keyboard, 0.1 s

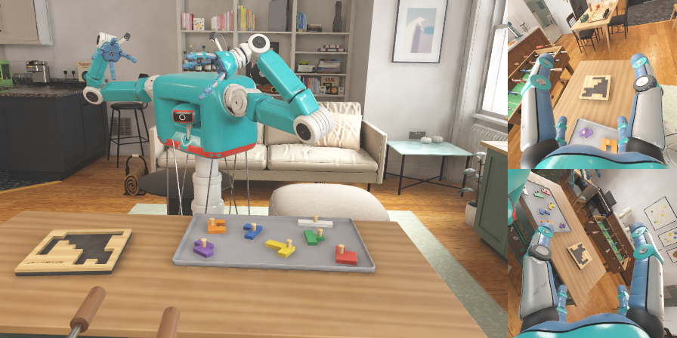R -524 19 1556, 41 30 -86, -89 -7 -45, 126, tips 0 -73 123, 72 0 123, 0 72 123, -72 0 123. L -168 63 1195, -84 40 -37, -52 -42 74, 126, tips 0 73 123, 73 0 123, 0 -73 123, -73 0 123. Base. Camera 533, 0 27 96, 100 -2 0

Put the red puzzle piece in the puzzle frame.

R> d1 r1 w4 L> d1 r1 w4
